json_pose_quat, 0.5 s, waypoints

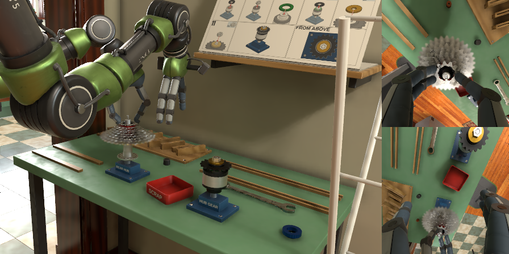R 584 12 200, 0 0 -100, -79 -61 0, 126, tips 0 -75 146, 12 74 147, -12 74 147. L 521 143 159, 0 0 -100, 89 -46 0, 34, tips 0 27 145, 12 -25 147, -12 -24 147. Base. Camera 50 -757 435, 58 76 -28, 80 -60 5
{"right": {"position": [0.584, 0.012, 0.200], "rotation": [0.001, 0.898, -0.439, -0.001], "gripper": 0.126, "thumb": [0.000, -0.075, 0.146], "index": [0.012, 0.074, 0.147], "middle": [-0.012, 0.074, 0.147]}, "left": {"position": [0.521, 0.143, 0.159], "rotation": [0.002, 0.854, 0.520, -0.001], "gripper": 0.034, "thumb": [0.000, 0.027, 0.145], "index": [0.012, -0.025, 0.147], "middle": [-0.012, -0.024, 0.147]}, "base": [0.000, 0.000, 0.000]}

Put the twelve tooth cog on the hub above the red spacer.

{"right": {"position": [0.583, 0.012, 0.200]}, "left": {"position": [0.520, 0.143, 0.157], "rotation": [-0.002, 0.856, 0.518, -0.001], "gripper": 0.019, "thumb": [0.000, 0.019, 0.143], "index": [0.012, -0.018, 0.145], "middle": [-0.012, -0.018, 0.145]}, "base": [0.001, 0.001, 0.000]}
